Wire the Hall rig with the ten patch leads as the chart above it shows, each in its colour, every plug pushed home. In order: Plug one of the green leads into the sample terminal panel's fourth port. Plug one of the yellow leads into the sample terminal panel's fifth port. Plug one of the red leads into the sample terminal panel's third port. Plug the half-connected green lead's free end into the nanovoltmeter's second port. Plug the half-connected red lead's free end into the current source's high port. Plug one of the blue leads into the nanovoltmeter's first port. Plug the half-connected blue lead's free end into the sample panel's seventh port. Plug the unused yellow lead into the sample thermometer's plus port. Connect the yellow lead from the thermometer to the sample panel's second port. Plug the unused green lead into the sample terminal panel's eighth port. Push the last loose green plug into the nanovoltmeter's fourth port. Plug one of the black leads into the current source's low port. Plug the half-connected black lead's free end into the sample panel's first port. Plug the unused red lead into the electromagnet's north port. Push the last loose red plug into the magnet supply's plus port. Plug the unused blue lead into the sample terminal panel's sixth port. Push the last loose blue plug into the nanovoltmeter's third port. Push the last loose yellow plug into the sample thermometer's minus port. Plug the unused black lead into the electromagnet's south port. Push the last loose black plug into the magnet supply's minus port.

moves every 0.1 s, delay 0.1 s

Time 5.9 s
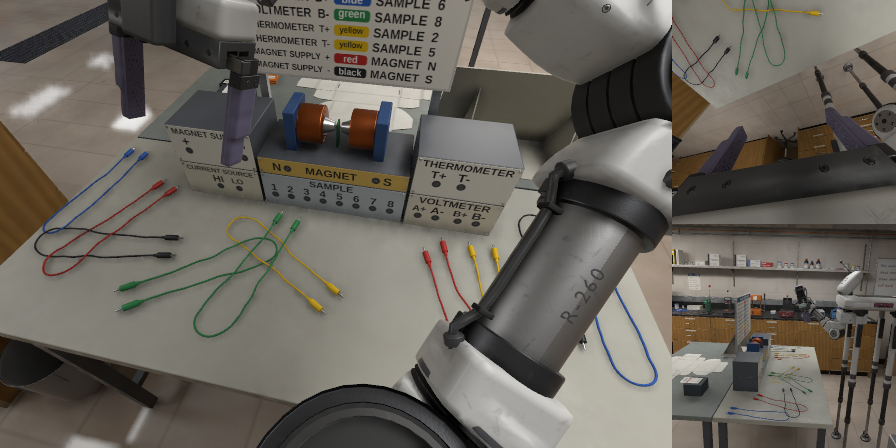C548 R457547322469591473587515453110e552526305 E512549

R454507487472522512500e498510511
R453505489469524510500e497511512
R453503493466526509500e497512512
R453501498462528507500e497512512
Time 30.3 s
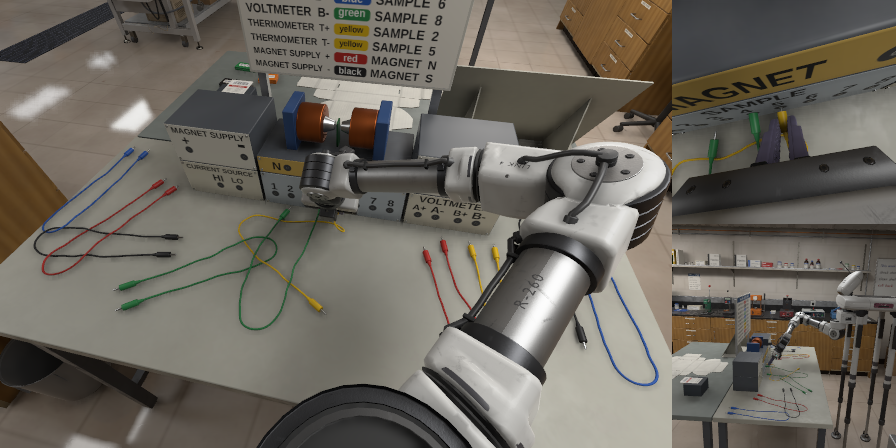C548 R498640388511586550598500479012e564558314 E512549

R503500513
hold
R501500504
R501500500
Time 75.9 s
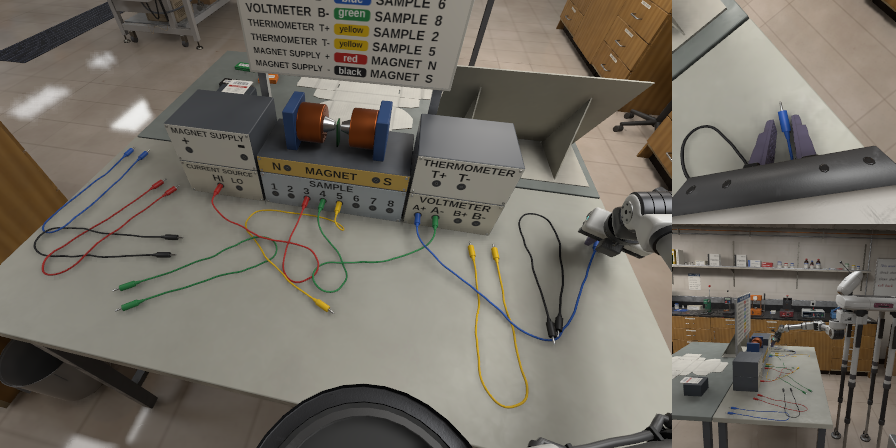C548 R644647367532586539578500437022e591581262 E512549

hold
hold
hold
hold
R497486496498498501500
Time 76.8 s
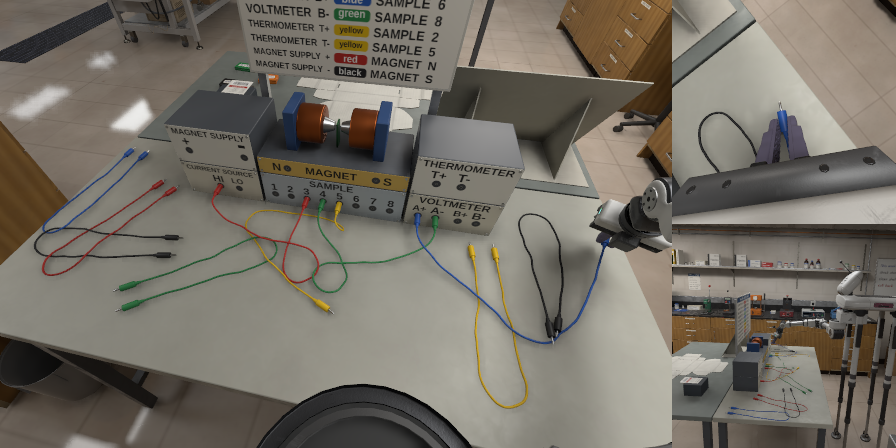C548 R641636361527589537581500441012e591576258 E512549

R480469453493493504500
R479471452493493504500
R478472452494493504500e493480460
R475473452494493505500e490478460
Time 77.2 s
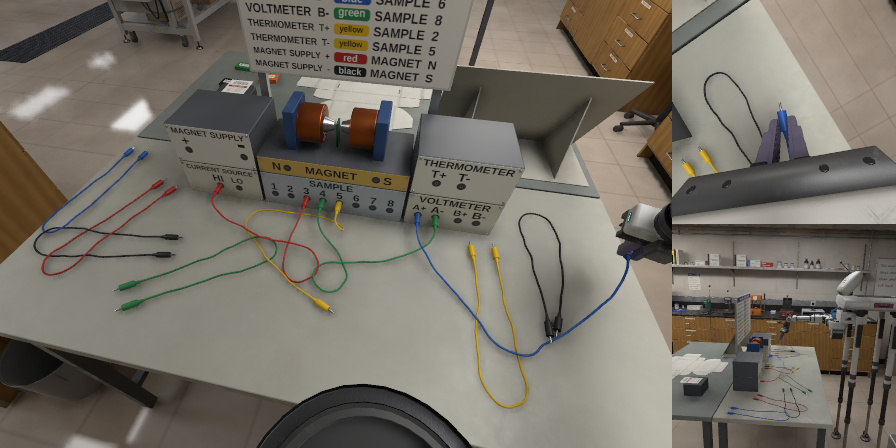C548 R632623343520593532586499449012e591566241 E512549

R472474453493493504500e488478462
R467476456492493504500e487480465
R462478459492492504500e486481468
R457481463493492504500e485482470
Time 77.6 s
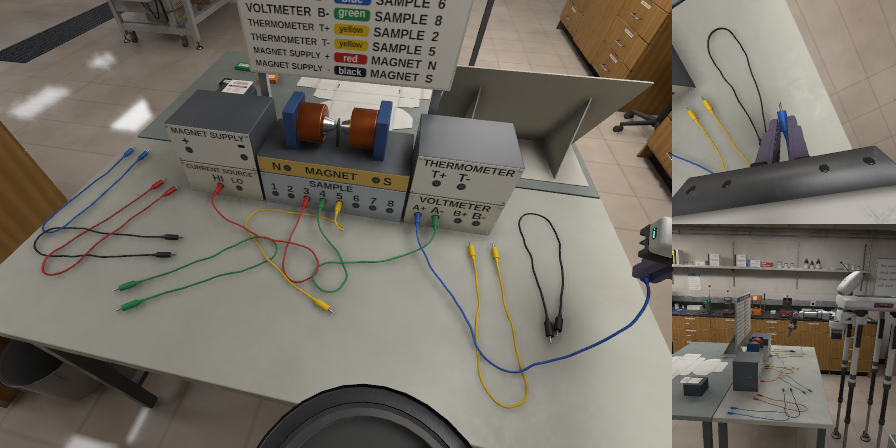C548 R621613325512596525591499458012e586558226 E512549

R452485466493493504500e485485473
R448489472493493504500e486485478
R445492477493493503500e487485483
R443496483493493503500e490486489
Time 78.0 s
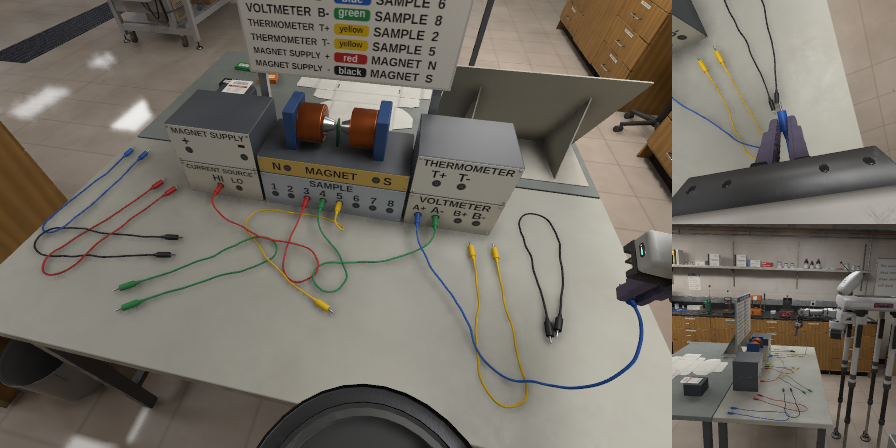C548 R601607312506598517595500468012e580551215 E512549

R441500487493493503500e494491495
R440504493493494503500e503504503
R441507499494494502500e508508510
R442510507498496501500e509505515
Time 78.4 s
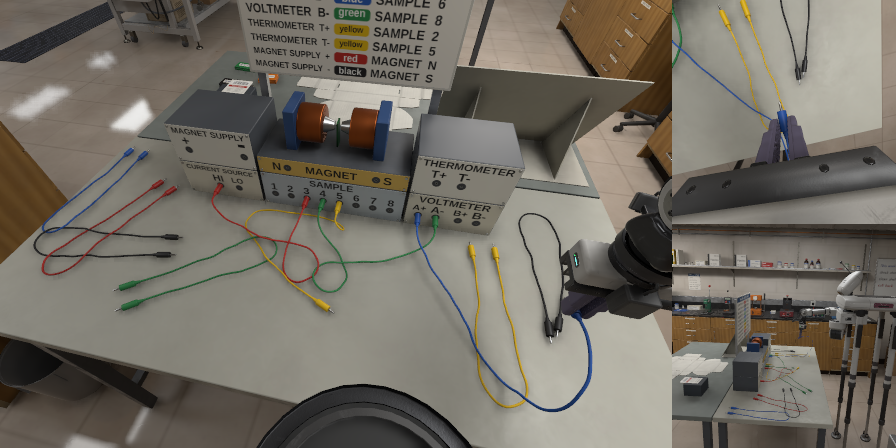C548 R578607307502600508597500476012e578548212 E512549

R443513512502498500500e508500517
R445516517505500500500e508498524
R448517522505500500500e511496532
R450518526505500499500e512494542
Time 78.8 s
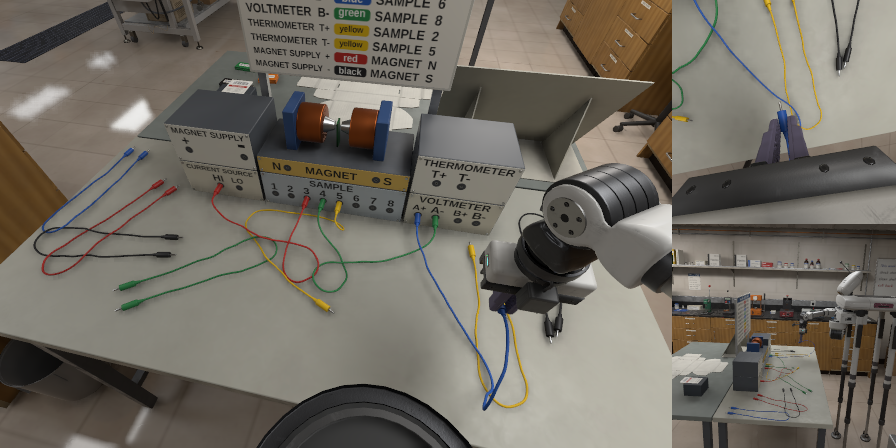C548 R556612312503599510598499479012e581548219 E512549

R451516530506500499500e513498551
R453510534506500499500e516512558
R457499539507499500500
R466485541507499499500
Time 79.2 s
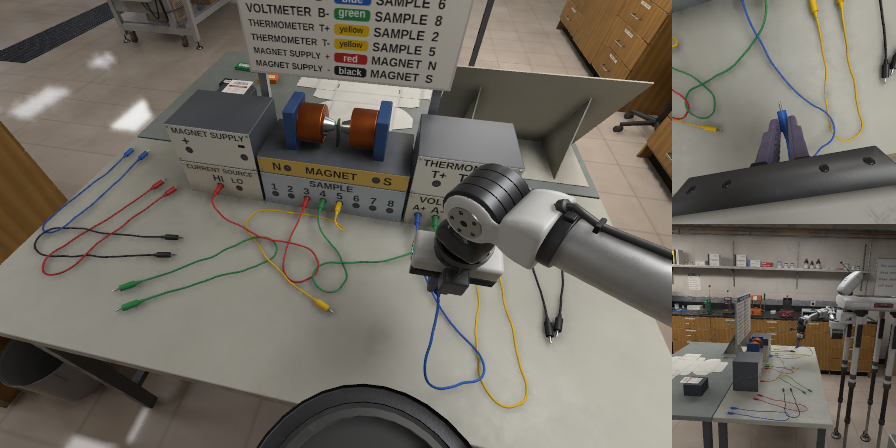C548 R536618325504598517598499479012e586548239 E512549

R476470542507500499500
R488459539506500499500e498499535
R498453535505500499500e499502525
R502451532505500499500e496494519
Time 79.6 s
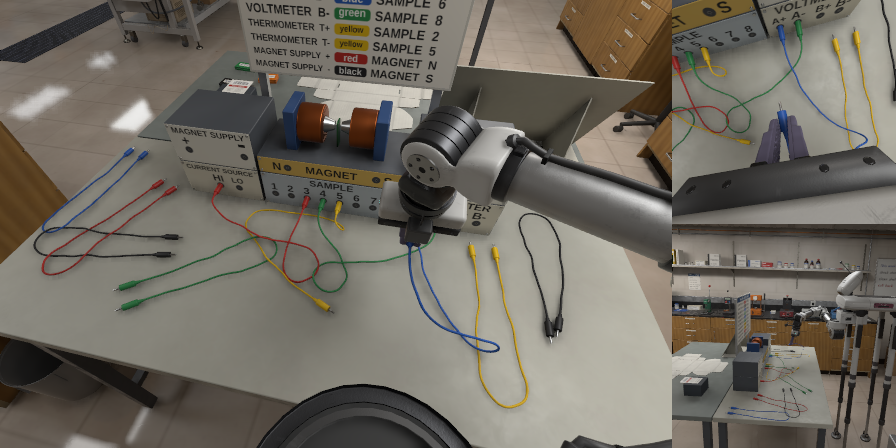C548 R528605341506597526598500479012e586547258 E512549

R500449532505500499500e494492522
R492452532506500499500e493496530
R483459531506500499500e490495535
R471482526505500498500e490503542
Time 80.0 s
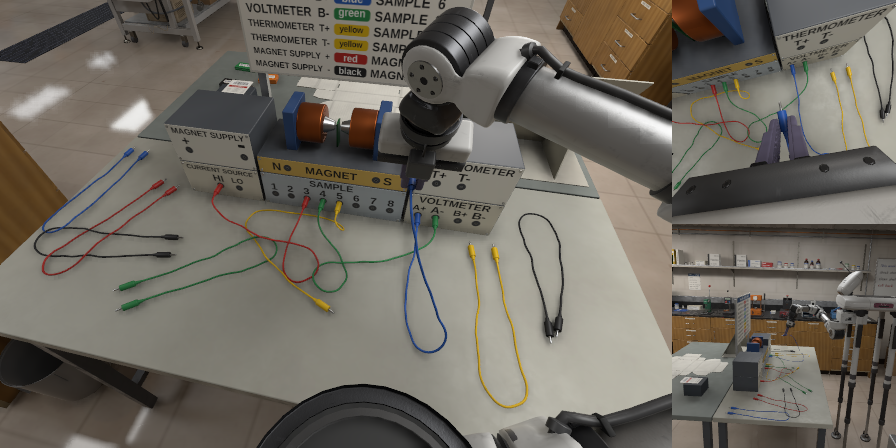C548 R527586353507594532598500479012e584546268 E512549

R463508520505500498500e489508542
R468534516505500499500e494514531
R481548513506500499500e499517518
R492555511506500500500e503523511
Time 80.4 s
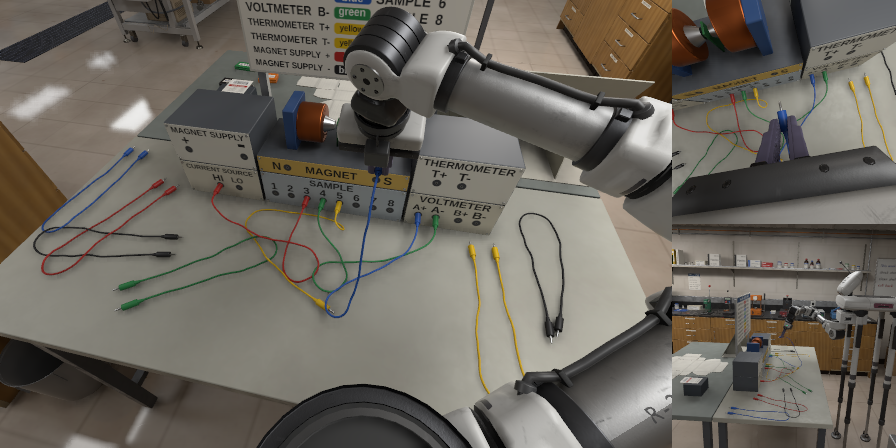C548 R514590361509592538598499479012e580547283 E512549

R497558510506499499500e505526508
R500559510505499499500e505528507
R501558509504500499500e504527507
R503557509504500500500e503529506
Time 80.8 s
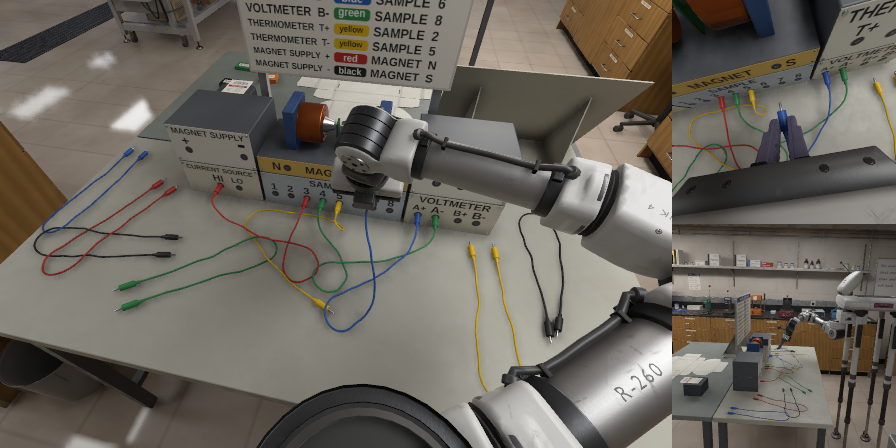C548 R513613366510589545598500479012e581557288 E512549

R503556510504500500500e503531506
R503549514504500499500e500529509
R504539518503500499500e496524511
R505525519e496516509
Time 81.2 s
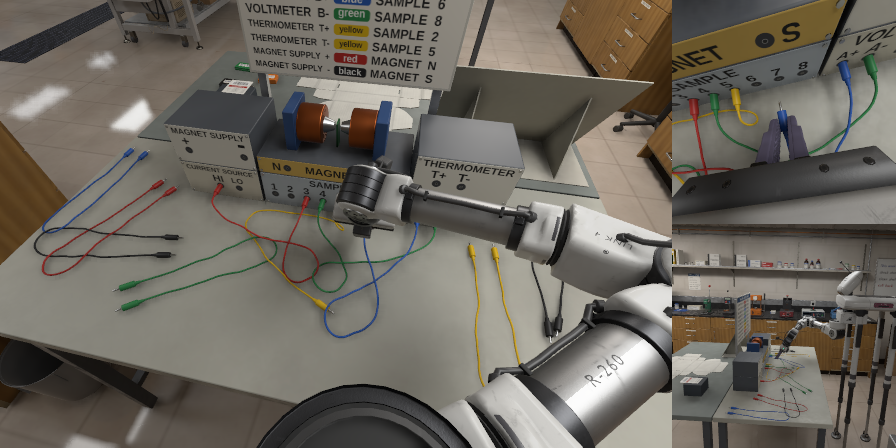C548 R514634371511586550598500479012e582568291 E512549

R504514515e498509506
R503505509
R501502503
hold
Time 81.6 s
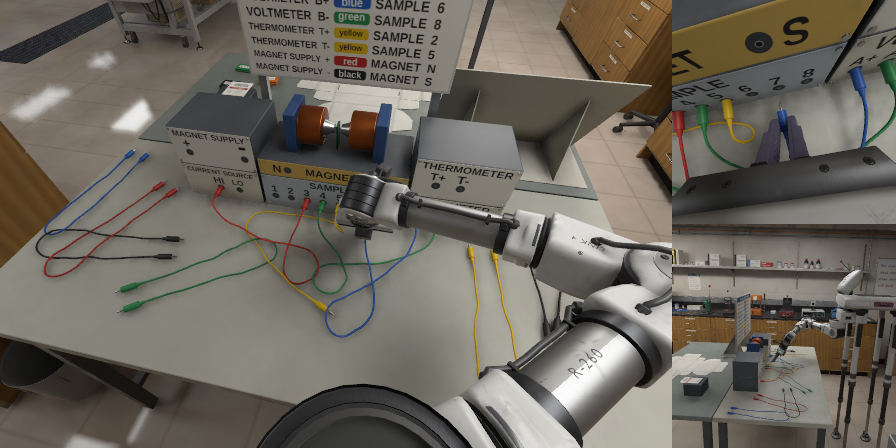C548 R516641377511586550598500479012e581574294 E512549

hold
hold
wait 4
R503499504
R505499508501499500500
